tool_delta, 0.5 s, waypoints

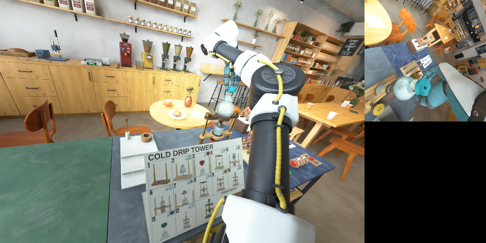R 252 120 630, 16 97 -18, 73 1 68, 44, tips 15 16 124, 23 75 126, 6 76 125, -10 43 56, -22 42 51. Base. Head -57 23. Camera 1324, 7 47 88, 99 -14 0

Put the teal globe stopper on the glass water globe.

R502506511499500500486t500518497i499491499m500490498r500500500l501499501 B500500500 E500500
